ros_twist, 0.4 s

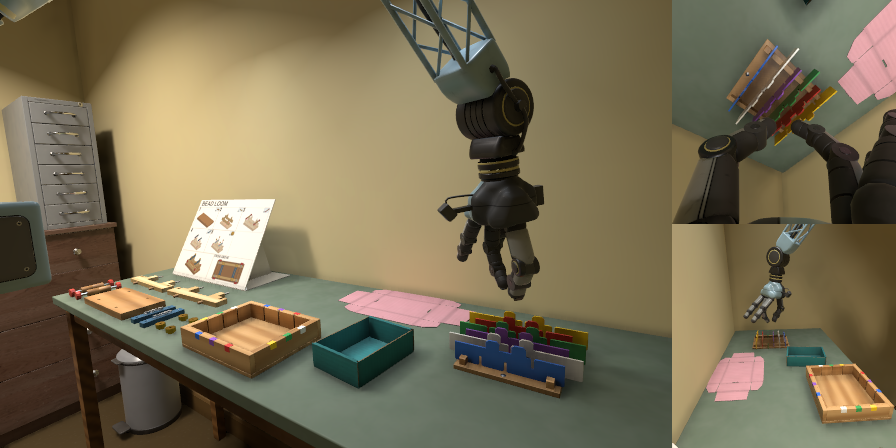R 689 -447 936, 14 -6 -99, 82 57 8, 19, tips 0 -23 176, 30 125 157, 0 20 178, -30 125 157. Base. Camera 47 -538 1122, 82 56 -13, 55 -83 -5

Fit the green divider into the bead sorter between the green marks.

twist: {linear: {x: 0.024, y: 0.013, z: -0.011}, angular: {x: 0.18, y: 0.03, z: -0.88}}
gripper: {position: 0.009}
thumb: {thumb_x: 0.000, thumb_y: 0.012, thumb_z: -0.004}
index: {index_x: 0.000, index_y: -0.007, index_z: 0.009}
middle: {middle_x: 0.000, middle_y: -0.018, middle_z: -0.005}
ring: {ring_x: 0.000, ring_y: -0.007, ring_z: 0.009}
cmd_vel: {linear: {x: 0.000, y: 0.000}, angular: {z: 0.000}}
